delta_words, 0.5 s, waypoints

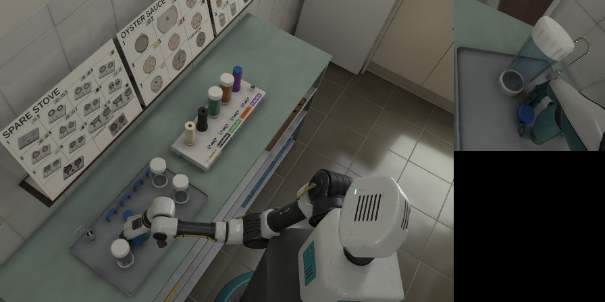R -211 1463 483, 0 100 0, -98 0 -21, 36, tips 15 22 125, 24 73 125, 7 73 125, -10 40 66, -21 39 59. Base. Camera 1485, 6 86 51, 100 -8 0

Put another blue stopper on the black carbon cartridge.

R right 2 up 19 away 6 close 19t501509498i499494499m499494499r500500496l501500496 B500500500
